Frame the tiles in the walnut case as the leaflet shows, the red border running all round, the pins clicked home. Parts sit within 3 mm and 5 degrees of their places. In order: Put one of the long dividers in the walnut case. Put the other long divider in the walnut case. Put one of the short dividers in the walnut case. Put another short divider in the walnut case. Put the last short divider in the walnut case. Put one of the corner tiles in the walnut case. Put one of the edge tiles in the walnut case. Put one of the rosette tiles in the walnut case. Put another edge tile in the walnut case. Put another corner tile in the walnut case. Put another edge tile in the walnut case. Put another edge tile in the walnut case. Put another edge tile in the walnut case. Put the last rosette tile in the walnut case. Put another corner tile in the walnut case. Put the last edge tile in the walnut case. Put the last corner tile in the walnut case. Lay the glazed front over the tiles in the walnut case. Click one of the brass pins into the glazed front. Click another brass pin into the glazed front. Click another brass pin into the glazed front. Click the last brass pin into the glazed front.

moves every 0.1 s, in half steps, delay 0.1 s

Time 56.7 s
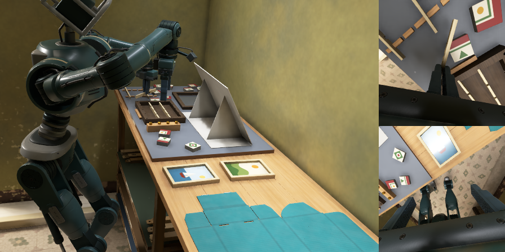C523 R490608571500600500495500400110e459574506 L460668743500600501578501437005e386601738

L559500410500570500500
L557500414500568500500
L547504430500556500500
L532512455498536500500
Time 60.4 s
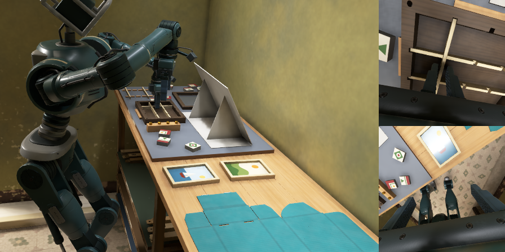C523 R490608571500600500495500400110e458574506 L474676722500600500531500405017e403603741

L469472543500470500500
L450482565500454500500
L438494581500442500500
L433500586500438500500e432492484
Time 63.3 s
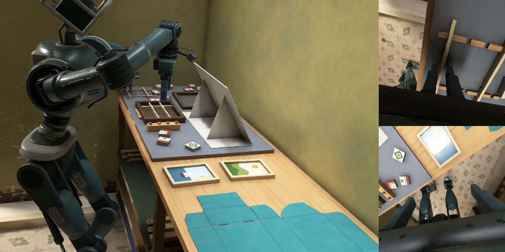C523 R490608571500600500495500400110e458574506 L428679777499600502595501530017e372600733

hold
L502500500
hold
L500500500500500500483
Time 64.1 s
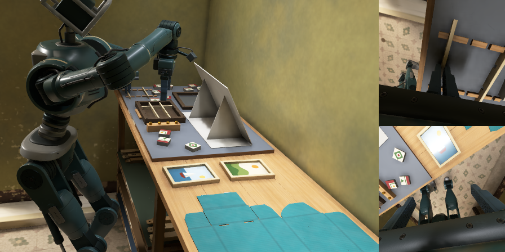C523 R490608571500600500495500400110e458574506 L428679777499600502595500530005e372600733

L500488500
L502476498
L508458491500506500500
L515446477500516500500
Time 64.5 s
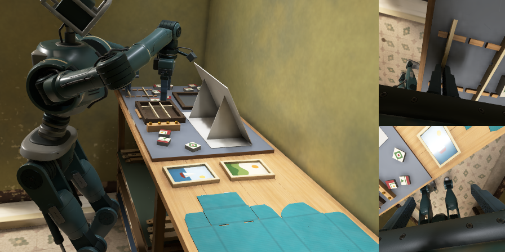C523 R490608571500600500495500400110e458574506 L429676777499600502595500530005e372599733

L535458450498534500500
L554478427498550500500e507498504
L566494416500556500500e516506510
L567500412500558500500e524508513
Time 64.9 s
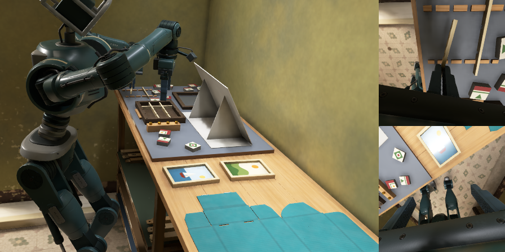C523 R490608571500600500495500400110e458574506 L439668762500600502600500497005e372597733

L565500411498558500500
L565500411498560500500
L565500413500558500500
L565500413500558500500e557510520
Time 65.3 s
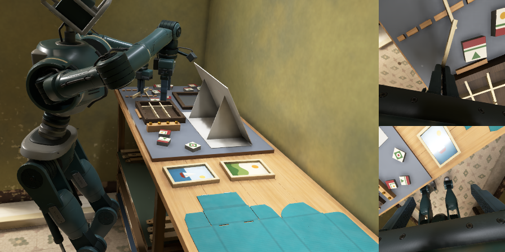C523 R490608571500600500495500400110e459573506 L453668743500600501589501454005e380598736

L565500411500558500500e561518521
L565500411500558500500
L567498414498558500500
L564502415498558500500
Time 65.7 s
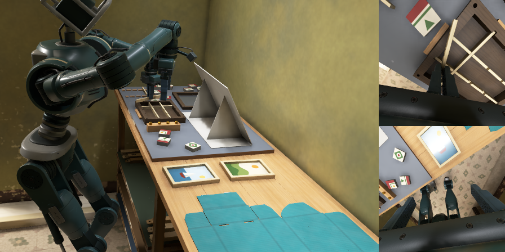C523 R490608571500600500495500400110e458574506 L468668724500600501561501420005e395601740

L557502422500552500500
L548504436500542500500
L531508457500528500500
L517512477500516500500
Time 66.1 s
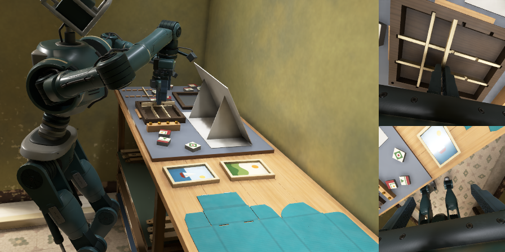C523 R490608571500600500495500400110e458574506 L478669710500600501532501405005e411603741

L506508491
hold
L500500500
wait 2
L500502500498500500500
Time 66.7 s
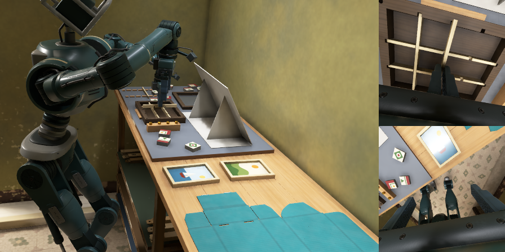C523 R490608571500600500495500400110e458574506 L479670709500600501530501405005e412604741

L498504500498498500500
L498506500
L498510500
L500512500
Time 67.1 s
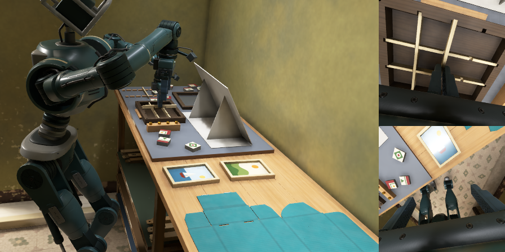C523 R490608571500600500495500400110e458574506 L478672708500600500531500405005e412604741

L500512500
L500510498
L500510498
L500512498498500500500
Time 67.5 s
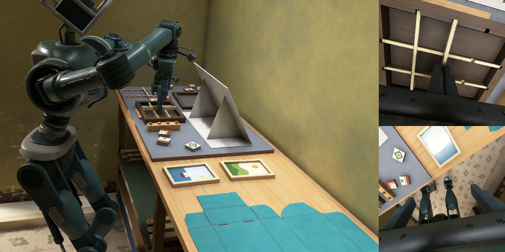C523 R490608571500600500495500400110e458574506 L478674708500600501531500405005e412604741

L500512498
L500512498
L501512496
L501512496
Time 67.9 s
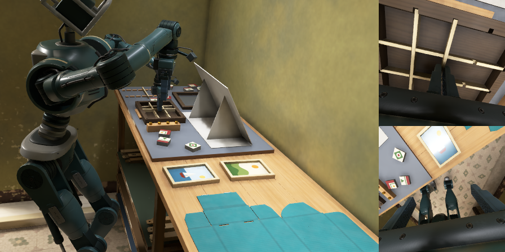C523 R490608571500600500495500400110e458574506 L478677708500600500531500405005e413604741

L501512496
L500496498
hold
hold
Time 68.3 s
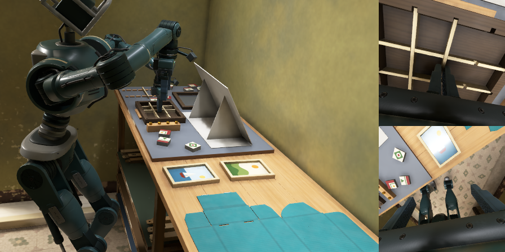C523 R490608571500600500495500400110e458574506 L478677708500600500531500405005e413604741

hold
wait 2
L503498496500500500512
hold
hold
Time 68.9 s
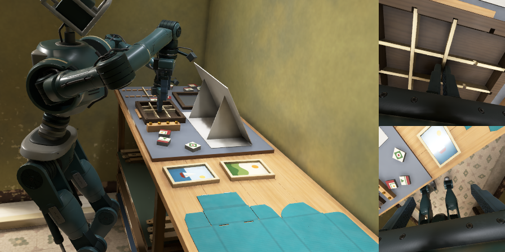C523 R490608571500600500495500400110e458574506 L478677708500600500531500405011e413604741

hold
L500494502
L500484502
L495476513500494500500
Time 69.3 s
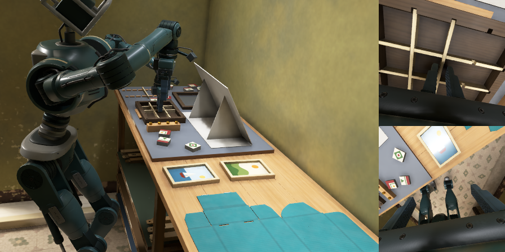C523 R490608571500600500495500400110e458574506 L479675708500600500531500405017e413604741

L486472536500482500500
L476478565500466500500
L470490588500454500500
L465500599500446500500
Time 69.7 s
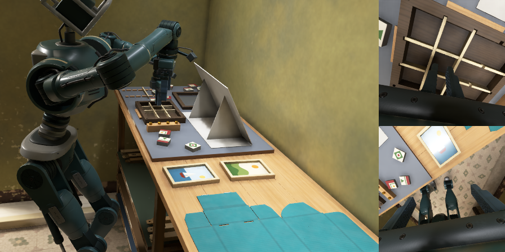C523 R490608571500600500495500400110e458574506 L474671721500600500552500414017e403601741

L464500603500444500500
L464500605500444500500e450494494
L464500605500444500500
L464500603500444500500
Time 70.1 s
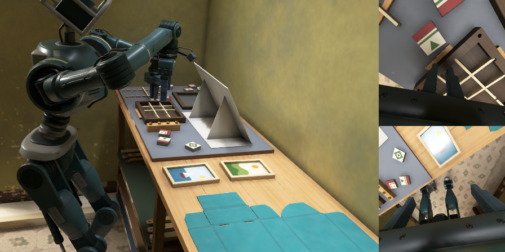C523 R490608571500600500495501400110e458574506 L466671743501600500582499443017e393600740

L464500603502444500500
L466500603502444500500
L466500605502444500500
L464500603500446500500e502506500
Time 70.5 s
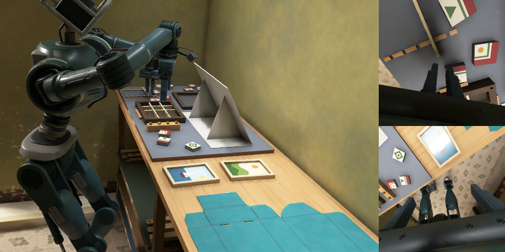C523 R490608571500600500495501400110e458574506 L460671763500600500597500477017e390598739

L464500603500446500500e510508502
L468502596500450500500e520508504
L473502582502456500500e524506505
L479500561502466500500e522506504
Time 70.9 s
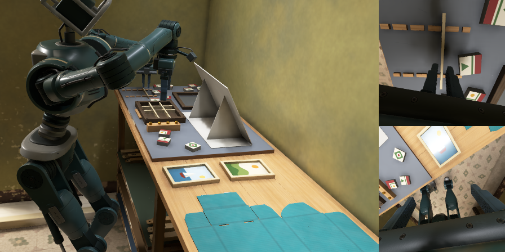C523 R490608571500600500495501400110e458574506 L452671785501600500599499516017e393600740

L486500540502478500500e516504503
L492500521502488500500
L498500508
L502500502500500500500
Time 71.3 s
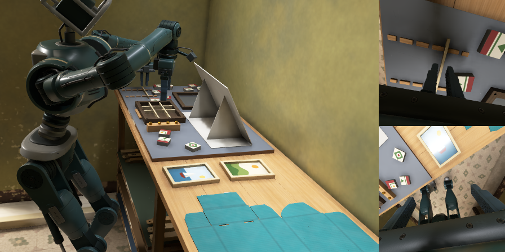C523 R490608571500600500495500400110e458574506 L450671792500600501595499531017e396601741

hold
hold
L501506494
L505512487
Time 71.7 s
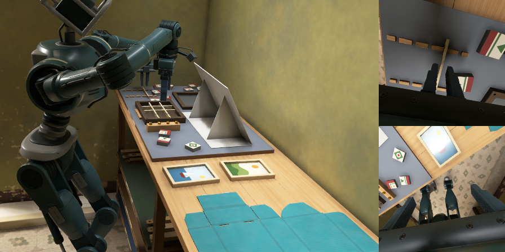C523 R490608571500600500495500400110e458574506 L450671792500600501595499530017e396601741

L510512473
L514510464
L510520469500500502500
L506530483
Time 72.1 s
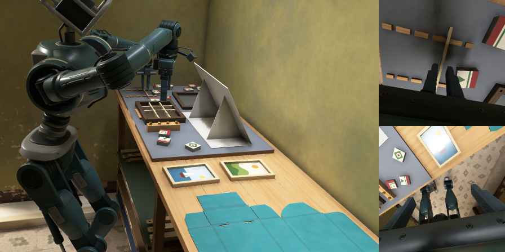C523 R490608571500600500495500400110e458574506 L452674786500600501595500530017e395600740

L504530493
L501522496
L500512498
hold
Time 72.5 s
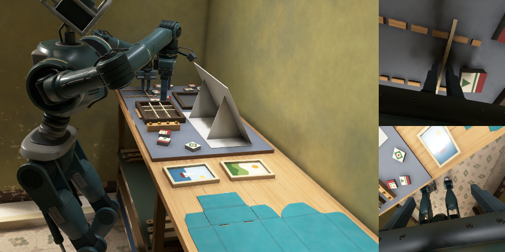C523 R490608571500600500495500400110e458574506 L452679785500600501595500530017e396600741

hold
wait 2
L500500500500500500483
hold
hold
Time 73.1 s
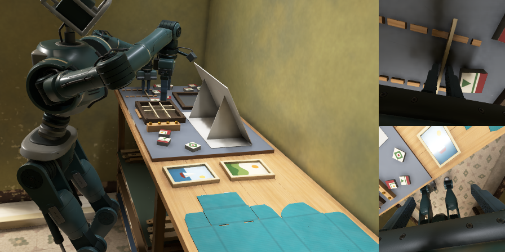C523 R490608571500600500495500400110e458574506 L453679785500600501595500530006e396600741

hold
L500496500
L500482500
L501466496500502500500
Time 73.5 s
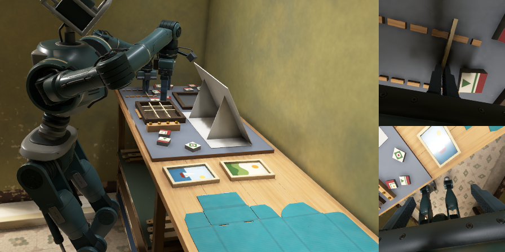C523 R490608571500600500495500400110e458574506 L453679785499600501595500530005e396600741

L510452471500514500500
L520446445500530500500e469498494
L527462418500542500500
L532486403500548500500
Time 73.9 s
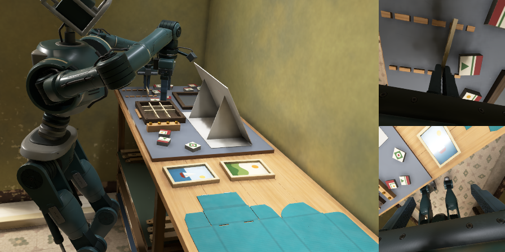C523 R490608571500600500495500400110e458574506 L455669777500600501599500515005e391599740

L534500397500552502500
L536502397500552502500
L536502395498552500500
L536500397498552500500e520506504
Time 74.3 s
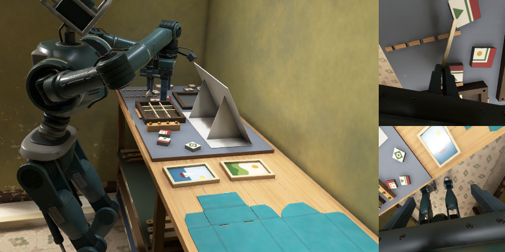C523 R490608571500600500495500400110e458574506 L463668754500600502597501477005e391598740

L534500397498552500500e527512506
L536500395500554500500e533512507
L536500395500554500500
L536500397500552500500
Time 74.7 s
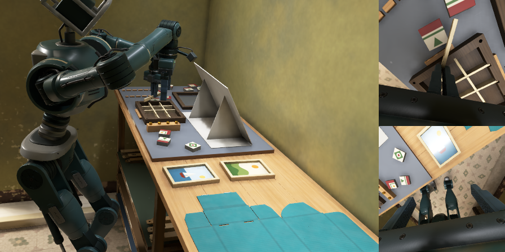C523 R490608571500600500495500400110e458574506 L470668734500600502583501445005e396600740

L536500395498552500500
L536502397498552500500
L534504395498552500500
L531508398496548501500
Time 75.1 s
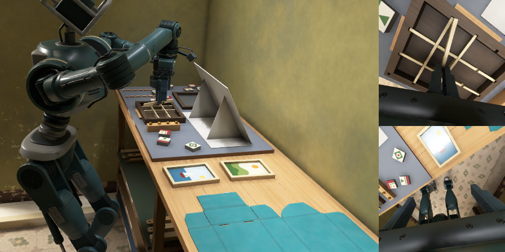C523 R490608571500600500495500400110e458574506 L478668708501600501551500414005e413604741

L521512427498534502500
L513514458498520500500
L506508481
L501502494500502500500
